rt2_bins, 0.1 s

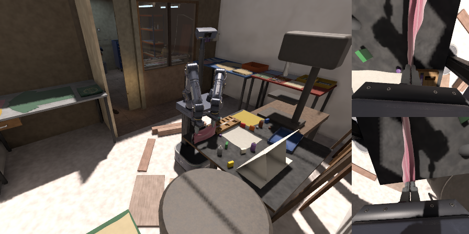R 404 -396 918, 0 0 -100, 100 -4 0, 2. L 412 -221 918, 0 0 -100, -100 4 0, 2. Base. Camera 1279 -1209 1759, -71 49 -51, 57 82 0

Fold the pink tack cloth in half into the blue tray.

0 128 128 138 128 128 128 252 127 128 138 128 128 128 255 128 128 128
